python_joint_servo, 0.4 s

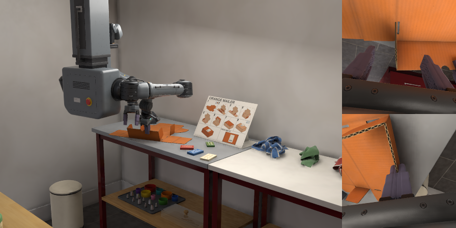R joints 87 31 -102 122 -67 -27 74, 418 -60 66, 31 20 -93, -92 -18 -34, 2. L joints 109 22 -125 99 -57 30 -10, 438 101 95, -26 -11 -96, 7 -99 10, 86. Torso joints 737. Base. Camera -1683 -1735 790, 80 56 -22, 58 -82 0
right.servo_j([1.527, 0.548, -1.780, 2.136, -1.173, -0.466, 1.295])
right.gripper.move(0.002)
left.servo_j([1.906, 0.378, -2.176, 1.734, -1.001, 0.517, -0.171])
left.gripper.move(0.086)
torso.move(0.737)
base.move(0.000, 0.000, 0.000)

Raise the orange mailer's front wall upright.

right.servo_j([1.572, 0.441, -1.751, 1.847, -1.253, -0.031, 1.268])
right.gripper.move(0.000)
left.servo_j([1.927, 0.469, -2.206, 1.642, -0.781, 0.529, -0.853])
torso.move(0.735)
